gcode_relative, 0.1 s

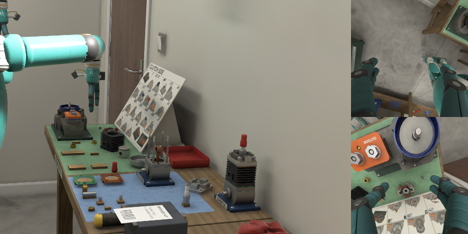R 527 38 109, 2 1 -100, 59 81 2, 87, tips 0 -53 145, 12 51 147, -12 51 147. L 308 407 303, 0 0 -100, 0 -100 0, 126, tips 0 75 145, 12 -74 147, -12 -74 147. Base. Camera -516 -1712 544, 63 75 -22, 77 -63 6

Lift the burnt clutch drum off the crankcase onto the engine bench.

T1 G91 G1 X-13.8 Y15.2 Z7.7 A-0.1 B-0.1 C-4.1 S87.9
